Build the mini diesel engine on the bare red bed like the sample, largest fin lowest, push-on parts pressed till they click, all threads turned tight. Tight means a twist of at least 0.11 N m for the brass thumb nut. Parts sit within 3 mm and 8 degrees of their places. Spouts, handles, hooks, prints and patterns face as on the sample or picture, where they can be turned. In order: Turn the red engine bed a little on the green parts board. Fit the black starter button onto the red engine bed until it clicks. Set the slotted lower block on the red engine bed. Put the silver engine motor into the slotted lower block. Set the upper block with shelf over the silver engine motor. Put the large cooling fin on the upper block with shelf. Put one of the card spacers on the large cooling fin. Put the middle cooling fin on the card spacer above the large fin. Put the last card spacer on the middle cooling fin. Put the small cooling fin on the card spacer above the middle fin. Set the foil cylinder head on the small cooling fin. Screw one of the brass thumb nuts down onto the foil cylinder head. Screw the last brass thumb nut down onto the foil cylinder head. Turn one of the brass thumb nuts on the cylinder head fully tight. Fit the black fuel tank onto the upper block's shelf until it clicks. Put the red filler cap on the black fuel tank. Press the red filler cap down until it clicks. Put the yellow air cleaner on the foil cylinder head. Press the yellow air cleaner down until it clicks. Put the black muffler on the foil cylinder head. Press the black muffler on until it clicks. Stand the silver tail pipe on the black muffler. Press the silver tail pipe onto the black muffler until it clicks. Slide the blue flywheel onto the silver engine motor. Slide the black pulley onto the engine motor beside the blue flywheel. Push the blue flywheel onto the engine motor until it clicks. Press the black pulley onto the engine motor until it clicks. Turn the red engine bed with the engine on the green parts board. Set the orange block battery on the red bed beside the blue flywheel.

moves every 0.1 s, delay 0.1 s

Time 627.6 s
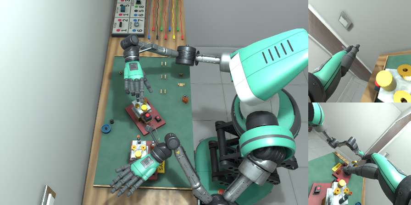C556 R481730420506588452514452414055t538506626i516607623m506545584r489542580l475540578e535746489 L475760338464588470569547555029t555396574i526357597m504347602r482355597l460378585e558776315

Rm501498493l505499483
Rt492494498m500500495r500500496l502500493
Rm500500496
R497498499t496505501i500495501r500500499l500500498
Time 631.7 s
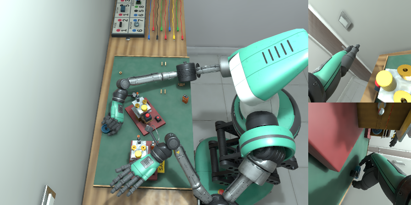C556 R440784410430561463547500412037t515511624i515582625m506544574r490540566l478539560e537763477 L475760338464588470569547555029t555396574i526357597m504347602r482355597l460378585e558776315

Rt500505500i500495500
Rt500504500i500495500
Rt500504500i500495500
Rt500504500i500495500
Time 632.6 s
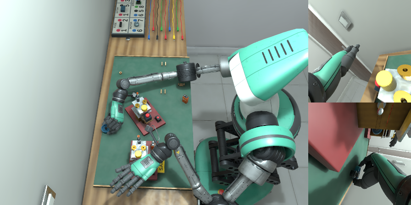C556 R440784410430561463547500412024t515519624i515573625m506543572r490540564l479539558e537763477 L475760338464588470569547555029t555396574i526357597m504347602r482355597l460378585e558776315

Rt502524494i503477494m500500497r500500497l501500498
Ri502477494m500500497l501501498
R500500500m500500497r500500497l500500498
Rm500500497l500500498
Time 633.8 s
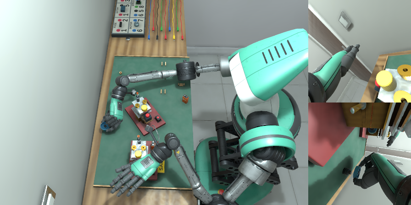C556 R440779410430561463547500412024t515520624i515572625m506544563r490541556l478541551e536761477 L475760338464588470569547555029t555396574i526357597m504347602r482355597l460378585e558777315

Rr500502499
hold
hold
R501495500 L501496500e500502505
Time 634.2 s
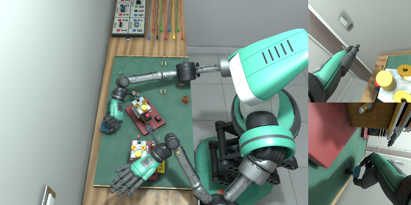C556 R440780410430561463547500412024t515520624i515572625m506545563r490543556l478542551e536761477 L475760338464588470569547555029t555396574i526357597m504347602r482355597l460378585e558776315

R501486500e503490492 L501487500500500501500e501503516
R501475501500500501500e506480484 L502478500e503500525
R501471501e507472479 L502472500e505494528
R501473501e507468480 L502473500e505491529
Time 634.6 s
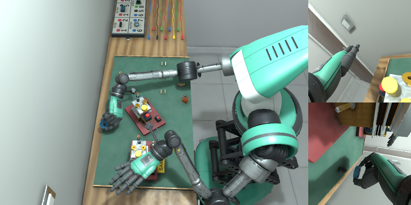C556 R440771410429560463547500412024t515520624i515572625m506545563r490543556l478542551e538754472 L475752338463588470569547555029t555396574i526357597m504347602r482355597l460378585e558776323

R500479500e506467482 L500479500e506492529
R499487500e506467483 L498487500e509493528
R499496500501500499500e504477486 L498496500500500499500e508500526
R500501500e502491492 Le504504518
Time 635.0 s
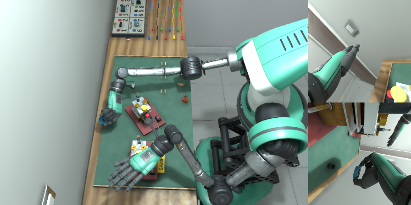C556 R440765410430561462547500412024t515520624i515572625m506545563r490543556l478542551e540741465 L475745338464588470569547555029t555396574i526357597m504347602r482355597l460378585e562773335

hold
R498499500500501500500
hold
R501498501
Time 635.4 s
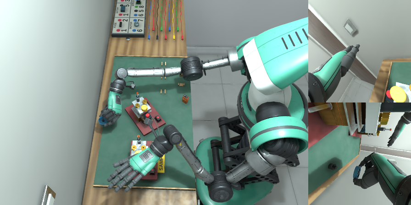C556 R439766410430561463547500412024t515520624i515572625m506545563r490543556l478542551e540742464 L475746338464589470569546555029t555396574i526357597m504347602r482355597l460378585e562775337

R504498504500501499500
R507500508501503497500
R511500512504509492500
R514499515506515485500
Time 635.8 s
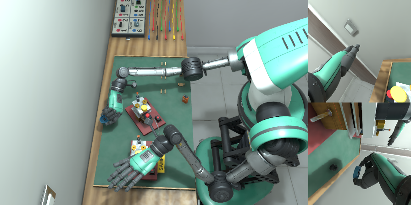C556 R442766413431566469541500409024t515520624i515572625m506545563r490543556l478542551e542747467 L475746338464589470569546555029t555396574i526357597m504347602r482355597l460378585e562775336

R514498515507519480500
R513498514506521478500
R511499514504522477500
R511499515503522477500
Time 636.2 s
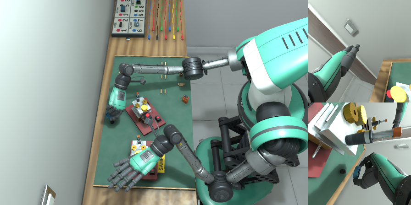C556 R448767420449585492514499401024t515520624i515572625m506545563r490543556l478542551e542748470 L475746338464589470569546555029t555396574i526357597m504347602r482355597l460378585e562775336

R510499516501522477500
R510499516499522477500
R510500516497522477500
R510500517496522477500
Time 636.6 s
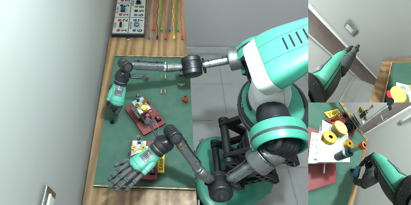C556 R453767427479598502483499401024t515520624i515572625m506545563r490543556l478542551e541744471 L475746338464589470569546555029t555396574i526357597m504347602r482355597l460378585e562775336

R510501518494522477500
R510501518492522478500
R510501518491522479500
R511502519489521480500
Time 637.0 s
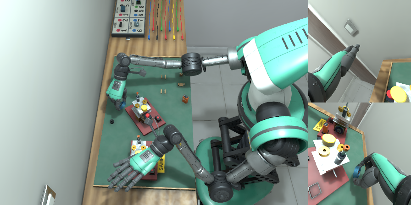C556 R458768434510599493453499412024t515520624i515572625m506545563r490543556l478542551e541744473 L475746338464589470569546555029t555396574i526357597m504347602r482355597l460378585e562775336

R512503519487521481500
R512504520486522482500e510519522
R512505520485522483500e514522528
R513506520484521484500e518526525
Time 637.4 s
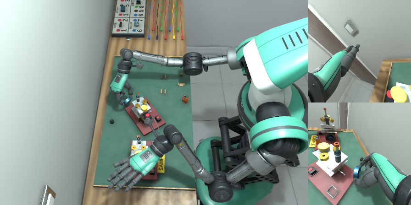C556 R464769441529590468428499431024t515520624i515572625m506545563r490543556l478542551e545751482 L475746338464589470569546555029t555396574i526357597m504347602r482355597l460378585e562774336

R513511514485517487500
R511513506488513491500
R510511495493507495500
R511505488
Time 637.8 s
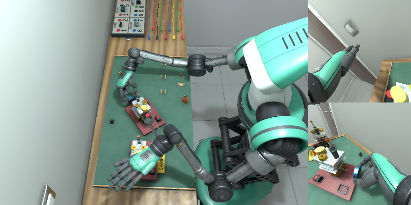C556 R469774444532579448416499446024t515520624i515572625m506545563r490543556l478542551e552762486 L475746338464589470569546555029t555396574i526357597m504347602r482355597l460378585e562775336

R508501488
hold
hold
hold
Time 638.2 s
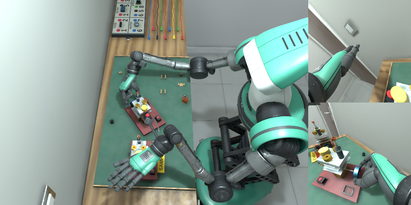C556 R471774441533579448416499446024t515520624i515572625m506545563r490543556l478542551e553764485 L475746338464589470569546555029t555396574i526357597m504347602r482355597l460378585e562774336

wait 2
R501500498
R502500497499501499500
R503500496
R503500496
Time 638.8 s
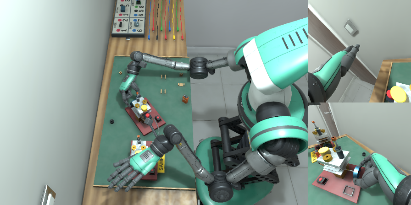C556 R471774440533578447415499447024t515520624i515572625m506545563r490543556l478542551e554765485 L475746338464589470569546555029t555396574i526357597m504347602r482355597l460378585e562775336

R503500495
R503499495
R503499495
R503499495
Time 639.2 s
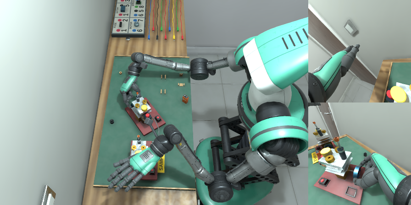C556 R472774438533578447415499447024t515520624i515572625m506545563r490543556l478542551e555766485 L475746338464589470569546555029t555396574i526357597m504347602r482355597l460378585e562774336

R503499495
R503499496
R504500496
R504500495
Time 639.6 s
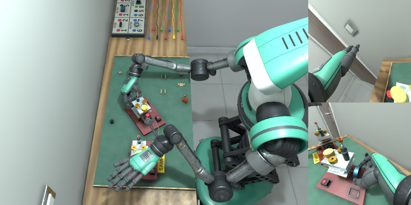C556 R473774436533578447415499447024t515520624i515572625m506545563r490543556l478542551e555767484 L475746338464589470569546555029t555396574i526357597m504347602r482355597l460378585e562774336

R503500495
R503499496
R503499496
R503499495
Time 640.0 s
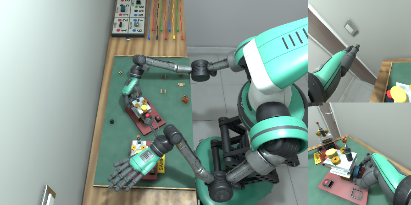C556 R475774434533578447415499447024t515520624i515572625m506545563r490543556l478542551e556768484 L475746338464589470569546555029t555396574i526357597m504347602r482355597l460378585e562774336

R503500495
R503500496
R503500497
hold
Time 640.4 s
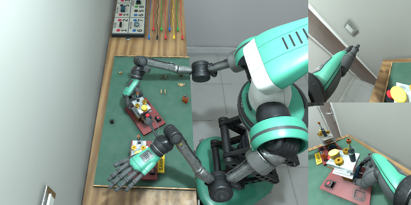C556 R476774432533578447415499447024t515520624i515572625m506545563r490543556l478542551e557769483 L475746338464589470569546555029t555396574i526357597m504347602r482355597l460378585e562774336

hold
hold
Rt500514497i502486497
Rt500502500i500498500
R500499500t500499500i500501500
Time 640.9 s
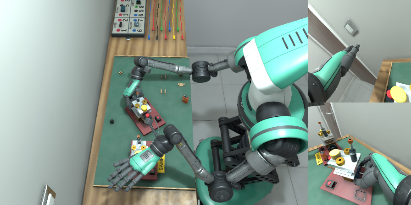C556 R476774432533578447415499447024t515519624i515573625m506545563r490543556l478542551e557769483 L475746338464589470569546555029t555396574i526357597m504347602r482355597l460378585e562774336

Rt501499500i500501500
Rt500499500i500502500
Rt500498500i500502500
Rt500494500i500506500m500499503r500498502l500499502
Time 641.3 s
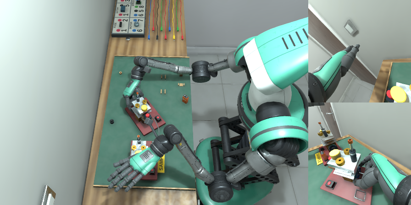C556 R476774432533578447415499447028t515517624i515575625m506545563r490543556l478542551e557769483 L475746338464589470569546555029t555396574i526357597m504347602r482355597l460378585e562774336

Rt500495500m500499507r500499504l500499503
Rt500497500m500498507r500498507l501498506
Rm500500506l500500504
Rm500500505r500500504l500500502
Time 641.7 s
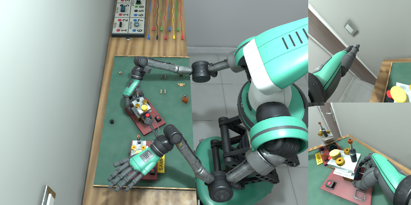C556 R476774432533578447415499447034t515512624i515581625m506543570r490541561l478540555e557769483 L475746338464589470569546555029t555396574i526357597m504347602r482355597l460378585e562775336

Rr500500502l500500502
Rr500500502
R500499500
Rr500500502l501500501
Rr500499501l501500501
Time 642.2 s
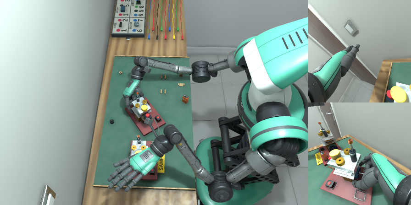C556 R476774432533578447415499447035t515512624i515581625m506543574r490541566l479540558e557769483 L475746338464589470569546555029t555396574i526357597m504347602r482355597l460378585e562774336

Rr500499501
Rl500499501
hold
R499498502
R496496507
R492491514
R488487520
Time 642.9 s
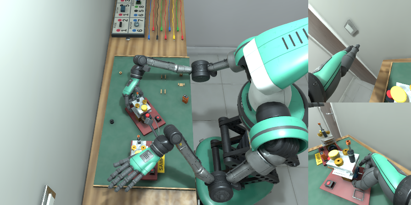C556 R474773435533578447415500447035t515512624i515581625m506543574r490540566l478539559e555767484 L475746338464589470569546555029t555396574i526357597m504347602r482355597l460378585e562775336

R487483520
R492481512
R498484502
R504496495
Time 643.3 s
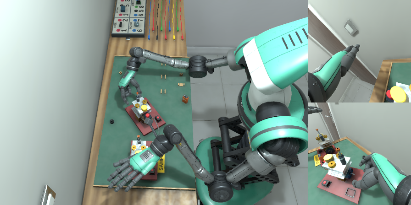C556 R471766440533578446415499447035t515512624i515581625m506543574r490540566l478539559e552762485 L475746338464589470569546555029t555396574i526357597m504347602r482355597l460378585e562774336

R506508492
R504515494
R502513497
hold
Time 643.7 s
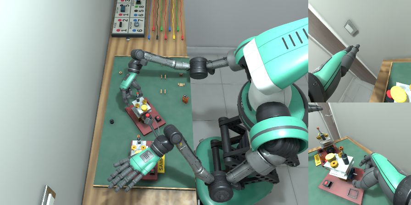C556 R472770438533578447415499447035t515512624i515581625m506543574r490540566l478539559e553765485 L475746338464589470569546555029t555396574i526357597m504347602r482355597l460378585e562775336

R500502500
hold
hold
R496493497502498501500t500504500i500495500
R492488494505495503500t500510500i500490500
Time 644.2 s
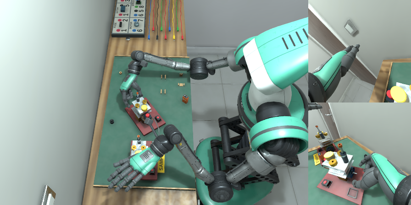C556 R472771438533578447415499447035t515512624i515581625m506543574r490540566l478539559e553764484 L475746338464589470569546555029t555396574i526357597m504347602r482355597l460378585e562775336

R488488490510489508500t500503500i500498500e482472499
R487493488514484512500t501510499i501491499m500501499r500500498l501501499e481467498
R487495489516482514500t500502500i500496500m500501501r500501500l501500500e482469493
R488496489516481516500t500504500i500495500r500500501
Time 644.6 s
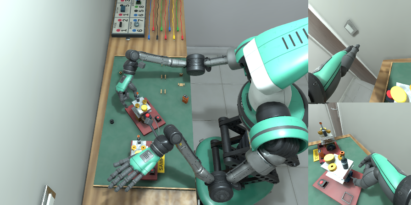C556 R467767434531589465426499433022t515521624i515572625m506543573r490540565l479539559e545752482 L475746338464589470569546555029t555396574i526357597m504347602r482355597l460378585e562774336

R489498489515481517500m500500501r500500501l500500501
R489498489513481518500t501512498i501489498m500500498r500500498l500500499
R490500489512481519500t500501500i500499500m500499500r499500500l500500501
R491500490511481520500t501509498i501491498m500500499r500500499l500500499
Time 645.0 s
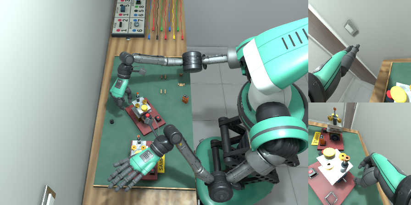C556 R462767431514599491447499415012t515528624i516565625m506544573r490540565l479539559e542745478 L475746338464589470569546555029t555396574i526357597m504347602r482355597l460378585e562775336

R491501490509481520500t499496501i499505501m500500501r500500501l500500501
R491502491508481521500
R491502491506481521500
R491503492505481521500
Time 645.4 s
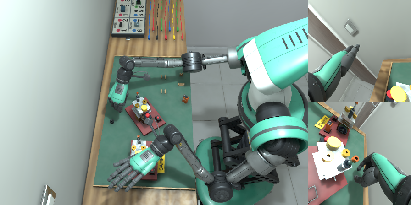C556 R457768427485599504472500404015t515526624i515568625m506543574r490540566l479539560e542746477 L475746338464589470569546555029t555396574i526357597m504347602r482355597l460378585e562775336

R491503492503481522500t500499500
R491504493502481522500
R491505493500480522500
R491506493499481522500
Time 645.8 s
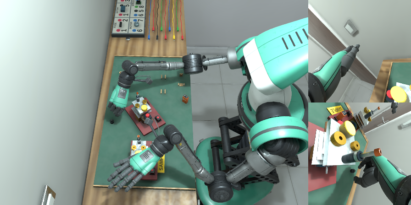C556 R452769424455589500499500400017t515525624i515569625m506544574r490540566l479539560e544750478 L475746338464589470569546555029t555396574i526357597m504347602r482355597l460378585e562775336

R489510493498483520500
R487514493497486516500
R490517494498491509500
R496517497
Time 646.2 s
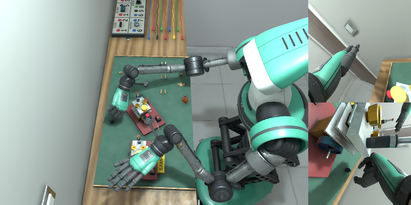C556 R446773421435575485521500402017t515524624i515569625m506544574r490540566l479539560e545754477 L475746338464589470569546555029t555396574i526357597m504347602r482355597l460378585e562775336

R499510499
hold
hold
hold
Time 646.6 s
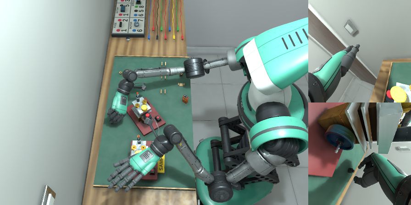C556 R445776420434574485523500403017t515524624i515569625m506544574r490540566l479539560e546755476 L475746338464589470569546555029t555396574i526357597m504347602r482355597l460378585e562775336

hold
R501507500
R501514500
R501518500
R500516499
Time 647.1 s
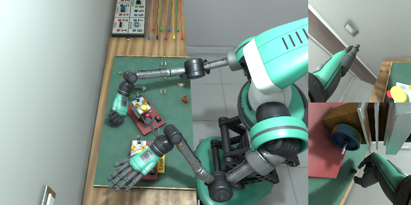C556 R446781420434574485523500403017t515524624i515569625m506544574r490540566l479539560e546756476 L475746338464589470569546555029t555396574i526357597m504347602r482355597l460378585e562775336

R500510499
hold
hold
Rt500503500i500497500
Rt500505500i500495500
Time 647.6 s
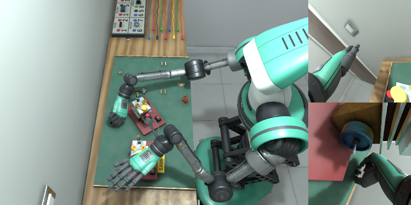C556 R445784420434574485523500403016t515525624i515568625m506544574r490540566l479539560e547757476 L475746338464589470569546555029t555396574i526357597m504347602r482355597l460378585e562775336

Rt500505500i500495500
Rt500505500i500495500
Rt500504500i500494500
Rt500504500i501494500
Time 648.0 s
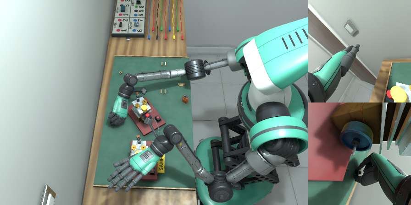C556 R445784420435574485523500403008t515530625i515563626m506543574r490540566l479539560e547757476 L475746338464589470569546555029t555396574i526357597m504347602r482355597l460378585e562775336

Rt500502499i500497499
Rt501509497i502491497m500500498r500500498l500500498
Rt501516495i502486495m500500497r500500497l501500497
Rt502518494i503484494m500500497
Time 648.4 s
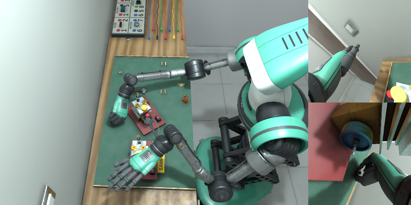C556 R445784420435574485523500403006t515532624i516560625m506544572r490540564l479539558e547757476 L475746338464589470569546555029t555396574i526357597m504347602r482355597l460378585e562775336

Ri503484494m500500497r500500497l501501497
Rm500500497r500500497
Rm500500497l500500498
Rm500500497r500500497l500500498
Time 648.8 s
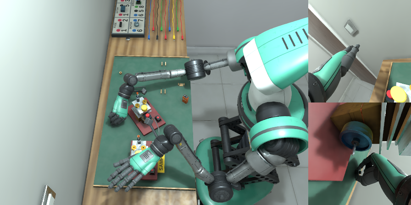C556 R445784420434574485523500403005t514532624i517560625m506544569r490540561l479540555e547757476 L475746338464589470569546555029t555396574i526357597m504347602r482355597l460378585e562775336

hold
Ri501484494m500500497r500501497l500501498
R501495501
R501488501t504517495m500500497r500501498l500501498
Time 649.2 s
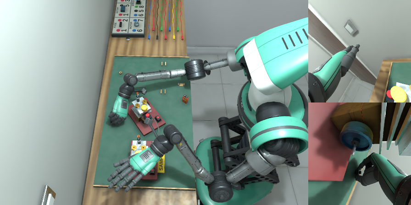C556 R446783420435574485523500403005t514532624i516560625m507544565r490541558l479540553e547757476 L475746338464589470569546555029t555396574i526357597m504347602r482355597l460378585e562775336

R504480505501503497500
R507478509502507492500
R509481511502512485500m500501499r499501499l500501499
R509487511502516479500
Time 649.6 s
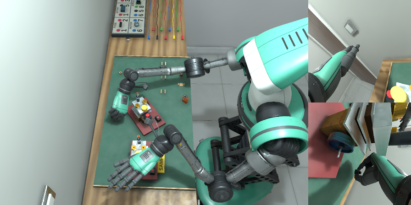C556 R448776423442581492514500401005t516532624i516560625m507544563r490541557l478541551e546754478 L475746338464589470569546555029t555396574i526357597m504347602r482355597l460378585e562775336

R508491512501519475500
R508492512500519475500r500502499
R508493512498519475500
R508494513497519476500
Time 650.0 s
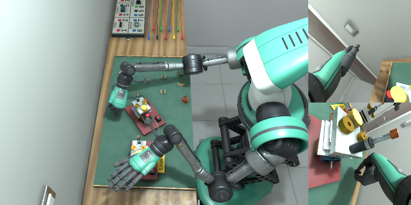C556 R453773428473596502487499401005t516532624i516560625m507545563r490543556l478542551e542747476 L475746338464589470569546555029t555396574i526357597m504347602r482355597l460378585e562775336

R508495514495519476500
R508496515494519477500
R508497515492519477500
R509497516490519477500
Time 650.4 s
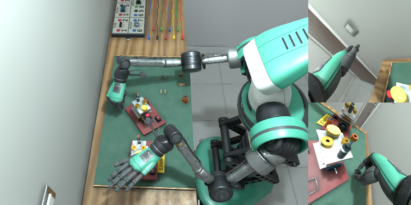C556 R457772434506600496461499408005t516532624i516560625m507545563r490543556l478542551e540742476 L475746338464589470569546555029t555396574i526357597m504347602r482355597l460378585e562775336

R509498516488519478500
R509498516487519480500
R510500516486519480500
R511500517485519481500
